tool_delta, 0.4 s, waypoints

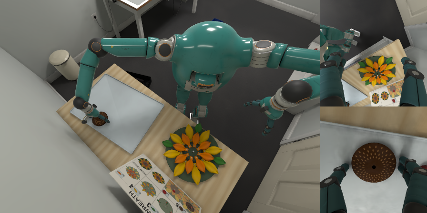R -453 912 352, 0 100 0, -93 -1 36, 116, tips 0 -67 146, 12 66 146, -12 66 147. L 409 652 240, 1 100 0, 24 0 -97, 126, tips 0 75 145, 12 -74 147, -12 -74 147. Base. Camera 1711, -4 90 43, 100 5 0

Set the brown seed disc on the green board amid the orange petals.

R500500500500500500489t500505500i500494500m500494500 L500500500 B500500500
